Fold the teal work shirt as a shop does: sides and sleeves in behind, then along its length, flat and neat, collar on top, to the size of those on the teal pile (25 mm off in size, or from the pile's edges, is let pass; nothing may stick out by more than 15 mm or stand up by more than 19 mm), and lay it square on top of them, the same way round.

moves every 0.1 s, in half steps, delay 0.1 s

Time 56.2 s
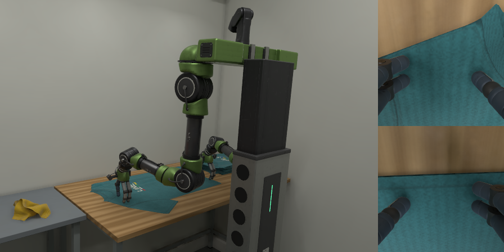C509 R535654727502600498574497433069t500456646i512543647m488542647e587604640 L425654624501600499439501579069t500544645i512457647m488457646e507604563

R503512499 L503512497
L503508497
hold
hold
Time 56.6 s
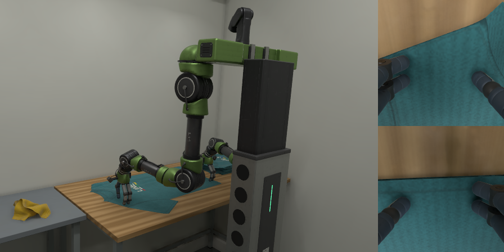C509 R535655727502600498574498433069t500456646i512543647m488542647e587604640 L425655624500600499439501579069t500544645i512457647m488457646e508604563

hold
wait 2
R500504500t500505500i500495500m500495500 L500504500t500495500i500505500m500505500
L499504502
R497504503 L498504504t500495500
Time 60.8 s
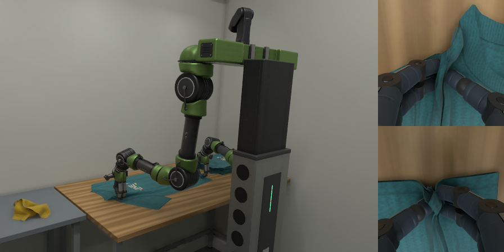C509 R530656733502600498574497433000t500489644i512503646m488504646e583603647 L420655630500600499439501579001t500511645i512493647m488492646e501603568

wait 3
R502500501 L501502498
R499496502 L500498500
R498490504502500501500 L497494501502500501500
R498484505 L495488502
R497478507 L493480506
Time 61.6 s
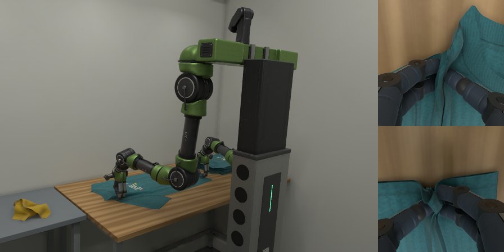C509 R530655733502600498574497433000t500489644i512503646m488504646e583603647 L419655630500600499439501579001t500511645i512493647m488492646e501604568

R496474509504500502500 L490474507502500501500
R492470512503500503500 L490468508
R492464514503500503500 L487464509504500502500
R488458517503500503500 L483458512
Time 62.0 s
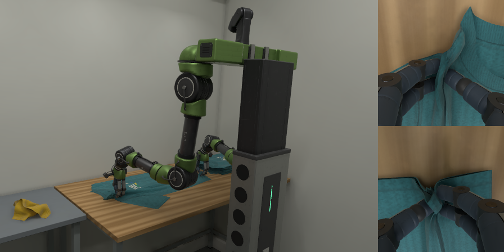C509 R529651735501600499574499433000t500489644i512503646m488504646e583603648 L418651632500600500439500579001t500511645i512493647m488492646e499603569

R487456518505500504500 L483456514503500503500
R487454518505500504500 L483454514503500503500
R487454518505500504500 L482452516503500503500
R485452518505500504500 L484452517504500502500
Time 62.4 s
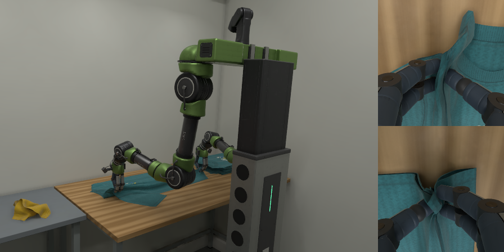C509 R526645738499600501574502433000t500489644i512503646m488504646e581603651 L415645634498600502439498579001t500511645i512493647m488492646e497603571

R485452519 L484450517505500502500
R483450519503500503500 L484452517
R485450518503500503500 L484450517505500504500
R484450517505500504500 L484452517
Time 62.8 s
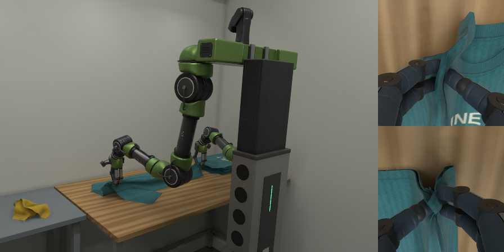C509 R524637741497600503574504433000t500489644i512503646m488504646e579602654 L412637637497600504439495579001t500511645i512493647m488492646e493602573

R485452518 L484450517503500503500
R483452519503500503500 L483450519505500504500
R482452520503500503500 L483452519
R482452520504500506500 L483454519505500504500
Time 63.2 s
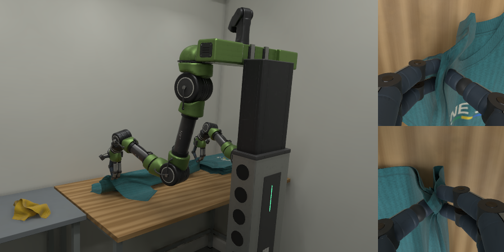C509 R521630744495600505574507433000t500489644i512503646m488504646e577601658 L410630640495600506439492579001t500511645i512493647m488493646e490601576

R482454520 L480454520
R482456520505500504500 L480456520505500502500
R481458522503500503500 L479456521
R478458523503500503500 L478458523505500502500
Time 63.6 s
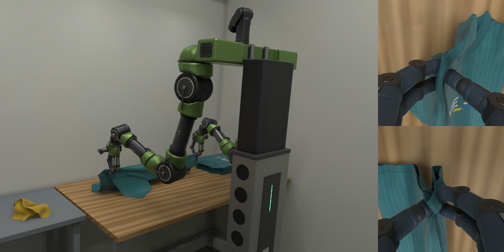C509 R518623747493600507574510433000t500489644i512503646m488504646e575600662 L407623643494599508439490579001t500511645i512493647m488493646e486600579

R478458525503502503500 L476460524
R475460526505500504500 L475460526505500504500
R475460526 L475460526
R474462528505500504500 L474462528503500503500
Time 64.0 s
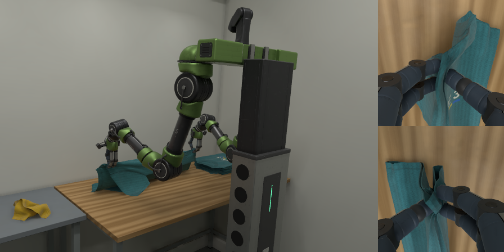C509 R514617751491599508573512433000t500489644i512503646m488504646e572598667 L403617648492599510439487579001t500511645i512493647m488493646e481598582

R474462528 L474462528503500503500
R473464530503500503500 L473464530505500504500
R473466530503500503500 L472466529
R473466531505500504500 L472468529505500504500
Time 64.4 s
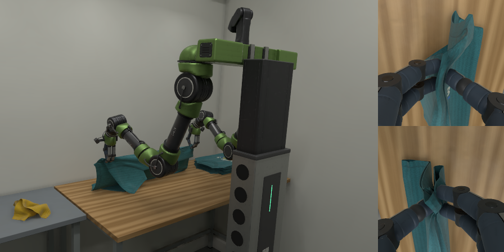C509 R510612756489599510573515433000t500489644i512503646m488504646e568595672 L398612652491599512440485578001t500511645i512493647m488493646e477596586

R473470531 L471468531
R472470533503500503500 L471472531
R470474532503500503500 L470472532504500502500
R470474532 L468474532504500502500
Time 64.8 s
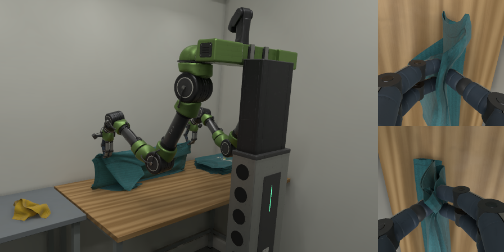C509 R505607761488599511573517434000t500489644i512503646m488504646e565592677 L394607657490599513440483578001t500511645i512493647m488493646e472593590

R470476532 L468474532
R469476534503500503500 L468476532503500503500
R469478534 L470478532
R470480532 L470480532503500503500
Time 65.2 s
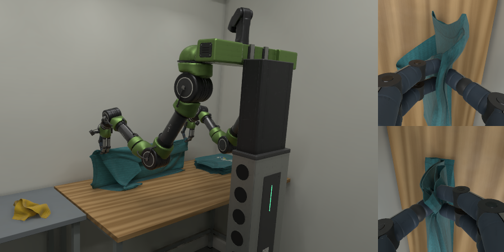C509 R500604767486598512573518434000t500489644i512503646m488504646e561589682 L389604663489598515440482578001t500511645i512493647m488493646e467589594

R471480531 L471482531
R474484528 L474484528
R478486523502500501500 L478486525
R482488520 L482490520502500501500
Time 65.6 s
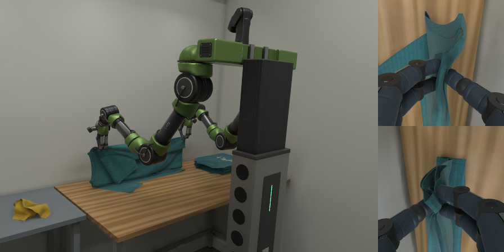C509 R495601772486598513573519434000t500489644i512503646m488504646e558585686 L384601668488598515440480578001t500511645i512493647m488493646e463586598

R486492516 L484490515
R490492513501500503500 L489492510
R491494509 L492494507
L496496505
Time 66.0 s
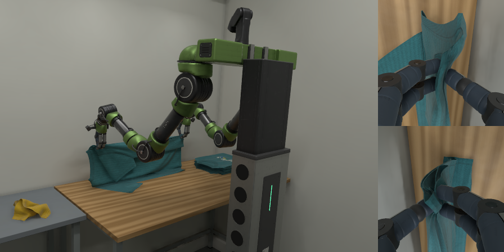C509 R493600775485598513573520434000t500489644i512503646m488504646e557583688 L382600671488598516440480578001t500511645i512493647m488493646e461584599

hold
hold
hold
L501498498502500501500
